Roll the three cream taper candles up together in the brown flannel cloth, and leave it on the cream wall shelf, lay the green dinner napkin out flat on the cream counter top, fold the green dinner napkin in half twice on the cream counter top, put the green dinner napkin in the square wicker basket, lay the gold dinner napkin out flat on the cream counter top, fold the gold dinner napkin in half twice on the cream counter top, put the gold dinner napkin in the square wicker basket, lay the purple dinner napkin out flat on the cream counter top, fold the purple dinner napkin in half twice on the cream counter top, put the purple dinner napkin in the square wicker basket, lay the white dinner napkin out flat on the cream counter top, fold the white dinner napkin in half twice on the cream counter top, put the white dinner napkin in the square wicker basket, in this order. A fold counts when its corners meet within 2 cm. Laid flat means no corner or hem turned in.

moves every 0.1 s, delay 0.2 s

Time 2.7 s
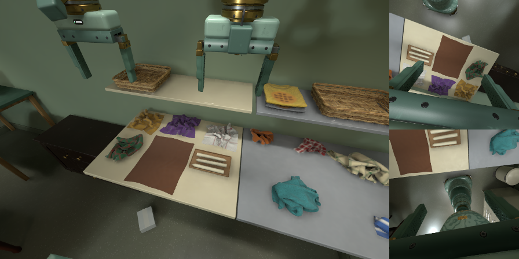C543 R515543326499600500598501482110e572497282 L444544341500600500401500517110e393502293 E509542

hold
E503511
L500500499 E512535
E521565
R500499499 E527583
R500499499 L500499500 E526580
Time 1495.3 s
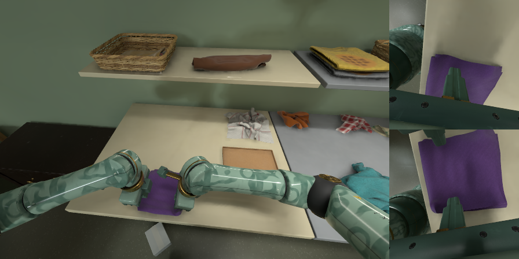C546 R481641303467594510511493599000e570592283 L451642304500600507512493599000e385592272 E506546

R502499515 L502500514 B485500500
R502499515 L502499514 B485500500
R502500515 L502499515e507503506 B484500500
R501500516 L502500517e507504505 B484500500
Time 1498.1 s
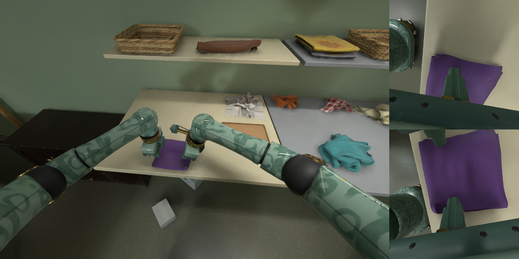C546 R486641345466594511511493599000e558582291 L456642347500600507511493599000e405591292 E506546

R501499501 B498500500
hold
L501500500
hold
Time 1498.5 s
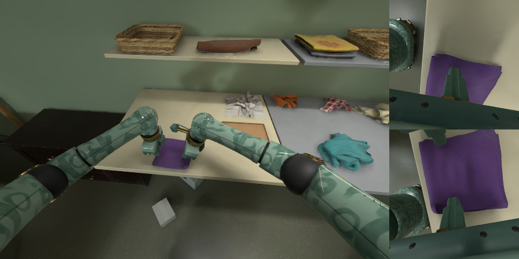C546 R486641346466594511511493599000e557582291 L456642348500600507511493599000e406591292 E506546

hold
R500499499500500500521 L500499499500500500521
R500499497 L500499497
R499500495501500500539 L500500494501500500540
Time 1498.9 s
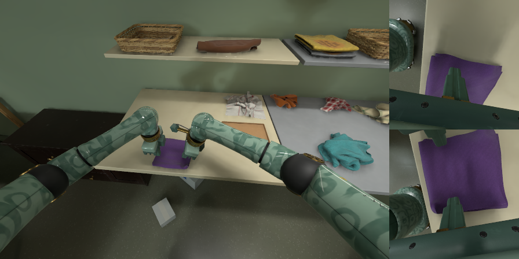C546 R486641346466594511511493599000e557582291 L456642348500600507511493599000e406591292 E506546

R499500491 L499500490501500500521
R498499487501500500521 L499500487501500500524
R498500484 L498500485
R498500483501500500521 L499501483501500499521
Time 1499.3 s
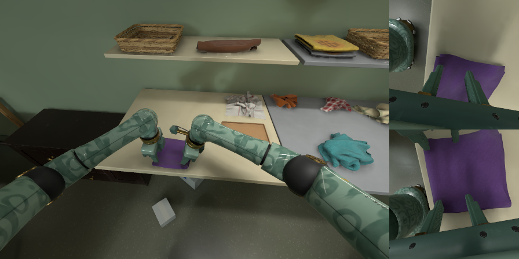C546 R486641343466593512511492599058e559583291 L456642345500600508511492599057e405591291 E506546

R498499484 L499501484
R498500485502500499513 L499501485502500500512
R498502487505500499500 L498503487505500500500
R499505488509500499512 L498506488508500499513
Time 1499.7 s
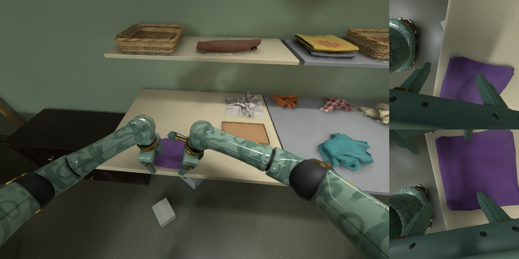C546 R485641337467593513511490599097e563585289 L455642338501599510511490599097e400592287 E506546

R499507490511500499500 L499507490511500499500
R499508493512500499500 L500508493513500499500
R500510498514500499500 L500509498514500498500
R500509502515500499500 L500509502514500498500
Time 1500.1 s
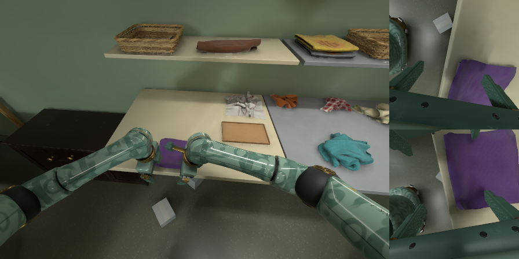C546 R484644332469591526511476597110e566588287 L455645333502597524511476597110e395595281 E506546

R500509502515500499500 L500509503515500498500
R500509503516500499500 L500509503516500499500
R500510503516500499500 L500510503516500499500
R500509503515500499500 L501510503515500498500
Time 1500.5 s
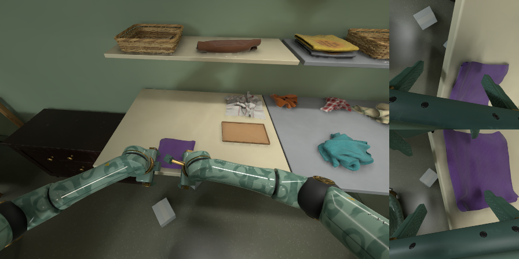C546 R484648333471584545510455589110e567593282 L455649334505590544510456589110e392598273 E506546

R501510503514500499500 L500510503514500498500
R500510505512500499500 L500510504512500499500
R500511505511500499500 L501511505511500499500
R501510506509501499500 L501510506510500499500
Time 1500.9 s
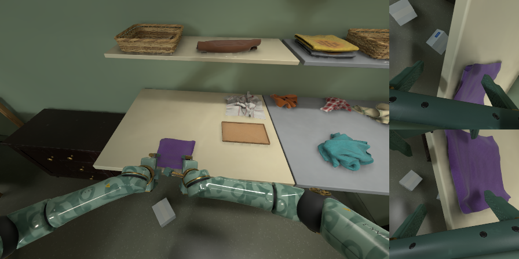C546 R485653334472573562509437577110e567598277 L455654336507578562509438578110e390600266 E506546

R501509504507500499500 L501509504507500499500
R500508503504500500500 L500508503504500499500
R500507502503500500500 L500507502502500500500
R501504501 L500505501502500500500
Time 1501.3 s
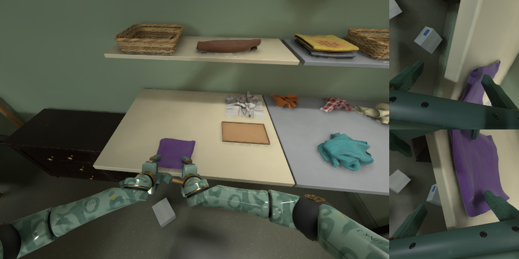C546 R485657337474565571507428569110e565601274 L456658338508570571508428569110e391603263 E506546

R500502500501500500500
R500501500
hold
hold
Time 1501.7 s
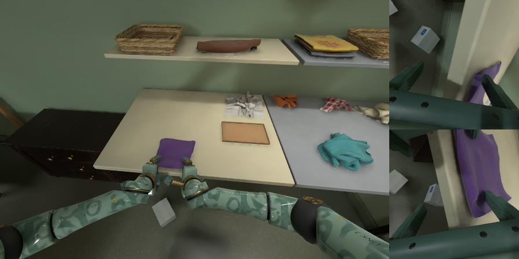C546 R485659337474564573508426567110e564602274 L455659339509568573508426567110e392603262 E506546

R500501499500500500500 L500502499
R500502498501500500500 L500502498500499500500
R500502496502500500500 L499503495502499500500
R500503494504500499500 L499503493504500500500
R500503491506500499500e499505494 L499503491505500499500
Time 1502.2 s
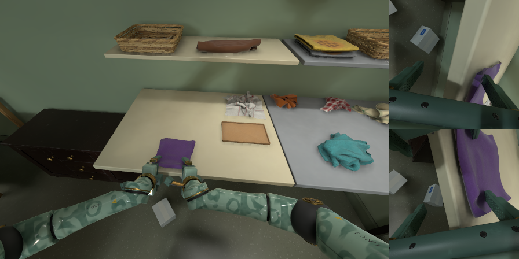C546 R485659337474563573508426566110e564603273 L455659339508567574508426567110e392604261 E506546

R499503489506500500500 L499504489506500499500
R499503489507500500500 L498504488506500499500
R499503488507500499500 L498504487507500499500
R499503488507501499500 L498504488507500499500
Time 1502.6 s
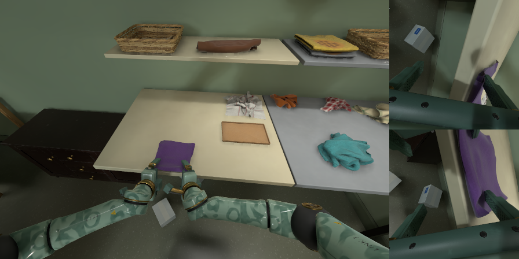C546 R485660334474557578507420560110e564605270 L455660335509560579507420560110e391605257 E506546

R498503489507501500500 L499504489506500499500
R499503491506500500500 L499504490505499500500
R499502491505500499500 L499504491505499500500
R499502492505500499500 L499503493504500499500
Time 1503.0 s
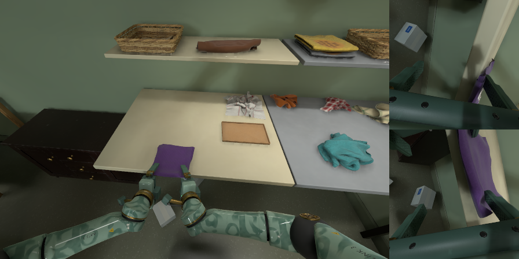C546 R484661329475548584506414551110e562609265 L454661331510551586506414550110e391606251 E506546

R499501494504500500500 L499503494503500499500
R499501497502500500500 L499503496502500500500
R500501499
hold
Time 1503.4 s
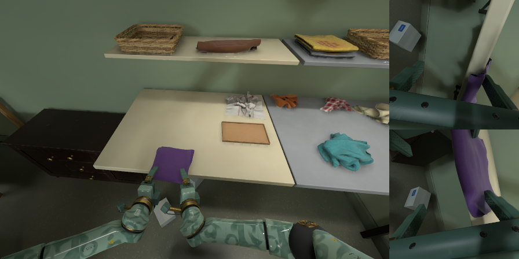C546 R484661326475541588505410544110e561610263 L454662328510544589505410544110e392607247 E506546

L500502499
R500500500500500500500
R500498501502500500500 L500500500500500500500
R500496501504500500500 L500497500503500499500
R500493502505500500500 L500493501505500499500
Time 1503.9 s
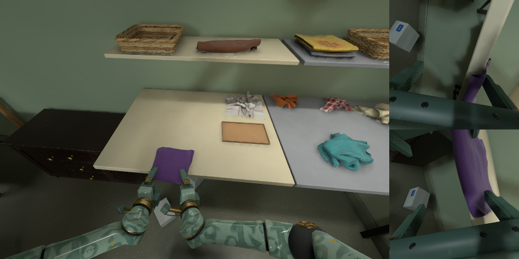C546 R484661326476541588505410543110e561611262 L454662328510543590505410542110e392607247 E506546

R501490502506500499495 L500491502506500500494
R501490501508500499500 L500491502507499500500
R500491500509500499492 L500491502509499499493
R500491500510500499500 L500491501510500499500
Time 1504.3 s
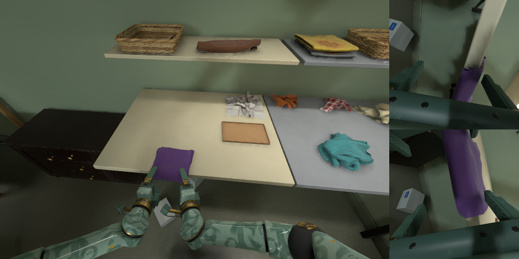C546 R484658327476534591504407536107e561611262 L454659328511537592505407536104e392608246 E506546

R500491501510500500494 L500491501510500499493
R500490500511500500500 L500491501510500499500
R500491500510500499495 L500491501510500499494
R500492500510500499500e494500501 L500492500510500499500
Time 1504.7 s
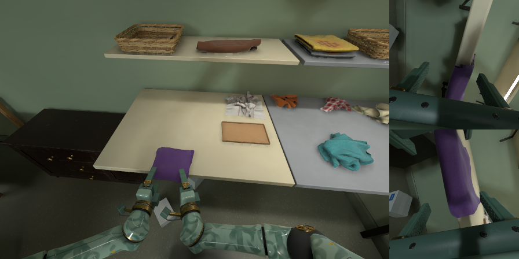C546 R484655327476522595503403523093e560612261 L454656329511523597503403523090e393609244 E506546

R500492499510500499492 L500493500510500499491
R500494499509500499500 L500494499509500499500
R500496498507501499492 L500494498508500499491
R500496497507500500500 L499495498507500499500
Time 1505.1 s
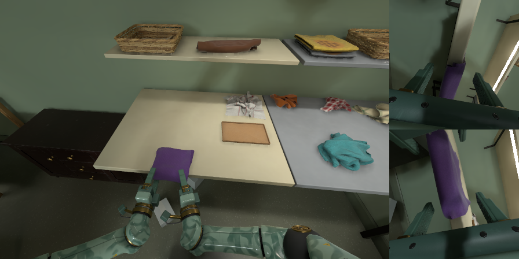C546 R484651327476507597501400508080e558612260 L454652329511508599501400508075e395610244 E506546

R499495497507500500492 L499495498506500500492
R500496498506500499500 L500495498506500500500
R500496499504500499494 L501496498505500499492
R501496499502500500500 L500496498
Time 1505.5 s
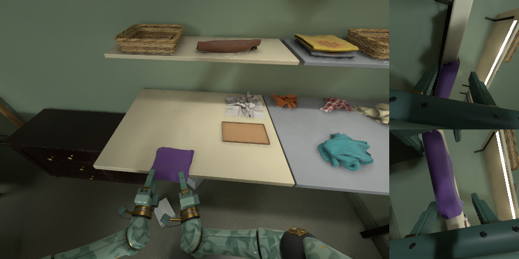C546 R484649326476497597500400497064e556613259 L454650329512498599500400498058e397611243 E506546

R500495500501500500494 L500496499501500500493
R500495500 L499496500
R500495501500500500494 L500496501500500500493
R501496500 L500497501
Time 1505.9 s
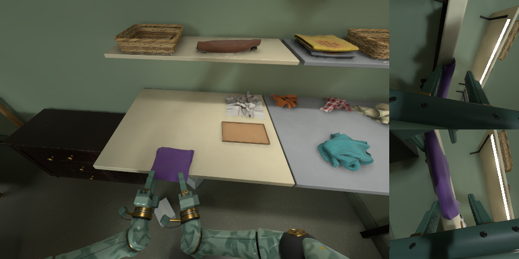C546 R483648326476493597499400493052e556613259 L454648328512493599499400493043e397611243 E506546

R500497500 L500497500
hold
hold
hold
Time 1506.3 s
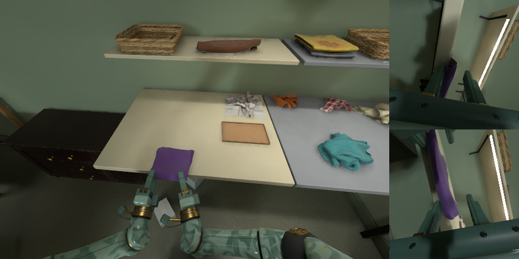C546 R484646326476494597499400493046e557612259 L454647328512493599499400493036e396611243 E506546

R501499500499500500492 L501500500499500500494
R501499500498500500484 L501499501498500501488
R500499501497500500500 L500499501497500501500
R500500502496500501490 L500499501496500500492
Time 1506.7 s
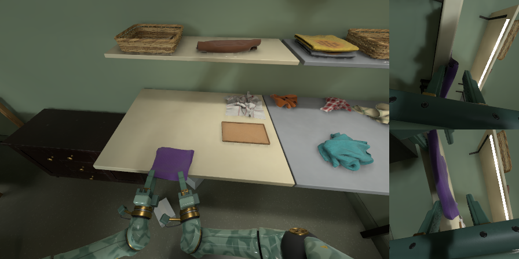C546 R484646326476494597499400494040e557612259 L454647328512494599499400494030e396611243 E506546

R500501501496500501500 L500500501496500500500
R501502501496500500490 L500502501496500501492
R500503501496500500500 L500502500496500501500
R500503501496500500495 L500502500496500500494
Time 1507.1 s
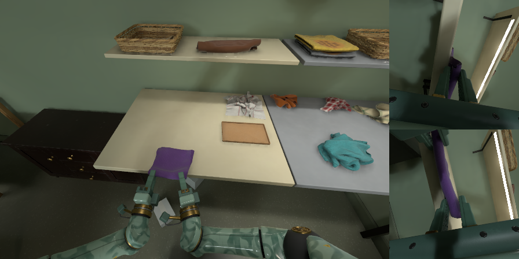C546 R484646327476499597500400499020e558612260 L454647329512499599500400499016e395610243 E506546

R500503500496500501495 L500503500496500500494
R501503500497500501500 L500502500497500500495
R500502499498500500500 L500501500498500500495
L500500500499500500495
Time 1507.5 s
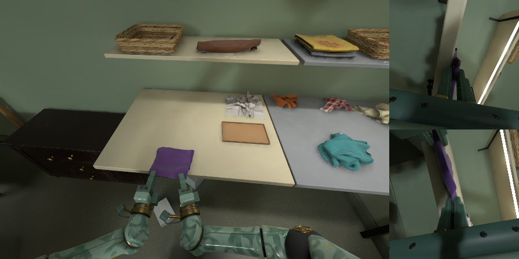C546 R484647327476505597501400505003e559612260 L454648329512505599501400505011e394609243 E506546

hold
R500499500
hold
hold
L500497500500500500509
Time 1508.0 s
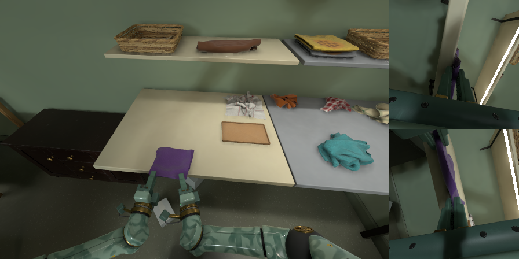C546 R484648327476506597501400507003e559612260 L454648329512507599501400507011e394609243 E506546

L500495500500500500510
L499494500500500500507
L500494500
L500496499
L500497497
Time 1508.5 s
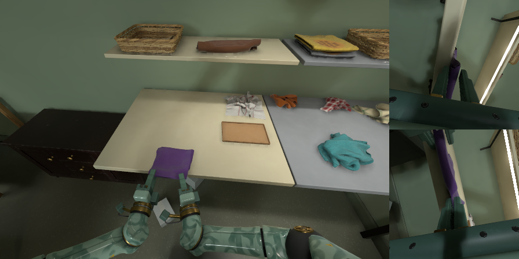C546 R484648327476506597501400507003e559612260 L454647329512507599501400507020e393609243 E506546

L500498496
L500499496500500500490
L500501498
L500504500500500500495
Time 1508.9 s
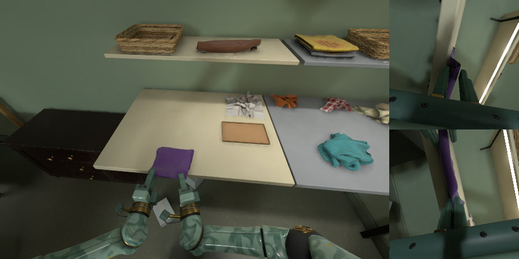C546 R484648327476506597501400507003e559612260 L454645328512507599501400507020e392608242 E506546

L500505500500500500495
L500505500e502501504
L500504500
L500502500
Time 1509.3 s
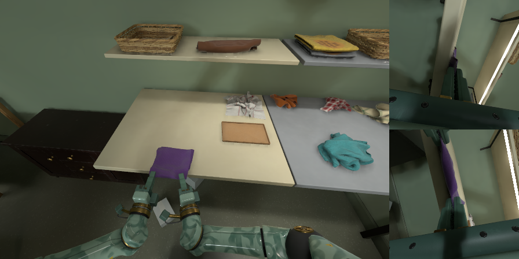C546 R484648327476506597501400507003e559612260 L454647328512507599501400507003e393609242 E506546

L500500499500500500490
hold
L500500500
hold
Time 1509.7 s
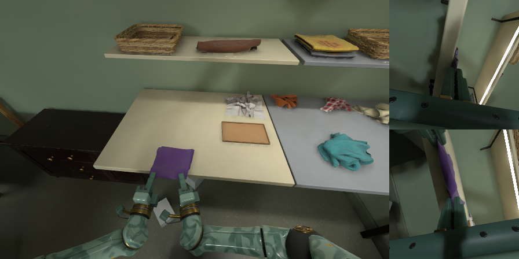C546 R484648327476506597501400507003e559612260 L454648328512507599501400507003e393609243 E506546

L500499500
R500497500498500500500 L500497500499499500500
R500495500496500500500 L500495501496499501500
R501491501495500501500 L500492501495500501500
R501488502494500501500e510495508 L500488501494500500500
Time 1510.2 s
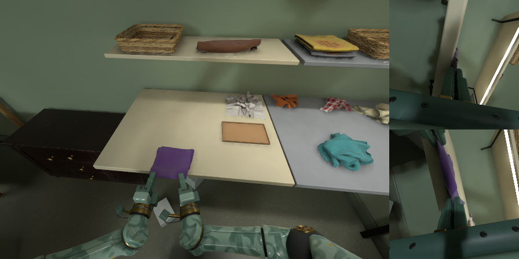C546 R484647327476508597501400509003e560612260 L454647328511509599501400509003e393609243 E506546

R501486503493499500500 L501486502493500500500
R501485503493499500500 L501486503493500501500
R501486504492500501500 L500486504493500501500
R501486504492500501500 L500486504492500501500
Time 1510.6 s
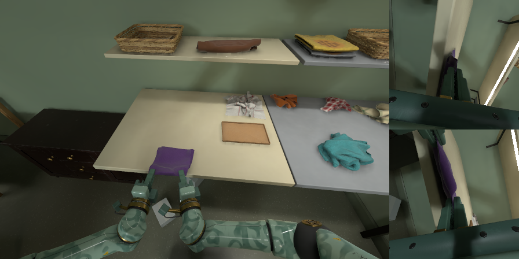C546 R484642328476517595502402518003e564610263 L454642329511519598502402519003e390606243 E506546

R501486506491500501500 L501485506491500500500
R502485507491501501500 L502484507491500500500
R503484508491501501500 L503484508491500501500
R503484508491500501500 L502484509490500501500
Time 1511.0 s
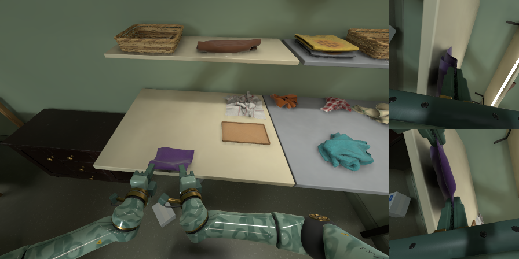C546 R484636330475529592503405531003e567608265 L455636331510531595503405531003e387604245 E506546

R502483509490500501500e504490512 L502482509490500501500
R502481510490500501500 L502481510490500501500
R502481510491500501500 L503481510490500501500
R502480509491500500500 L502481509491500501500e503497521
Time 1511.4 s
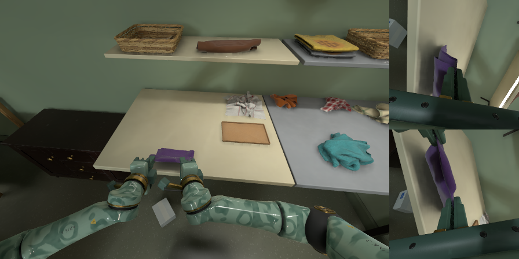C546 R485629334475542587505410544003e569605269 L456629335510544589505410544003e387603251 E506546

R501477510492500500500 L502478509492501501500e503496522
R501474511492500501500 L501474511492501500500
R501471513492500501500 L501470513491500500500
R502469513492500501500 L502468513492500501500
